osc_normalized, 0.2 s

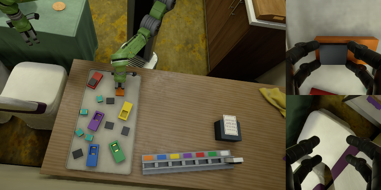R 625 -345 196, 0 0 -100, 56 83 0, 42, tips 18 -29 147, 18 29 147, -18 29 147, -18 -29 147. L 559 161 38, 0 0 -100, 91 41 0, 43, tips 19 29 146, 18 -30 146, -18 -29 146, -18 30 146. Base. Camera 947 408 981, -37 -9 -92, -45 89 10

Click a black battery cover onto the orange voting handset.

[-0.001, -0.002, 0.000, 0.000, 0.000, 0.000, 0.33, 0.000, 0.000, 0.000, 0.000, 0.000, 0.000, 0.000, 0.000, 0.000, 0.000, 0.000, 0.000, 0.002, -0.003, 0.003, 0.000, 0.000, 0.000, 0.55, 0.000, 0.000, 0.000, 0.000, 0.000, 0.000, 0.000, 0.000, 0.000, 0.000, 0.000, 0.000, 0.000, 0.000, 0.000]
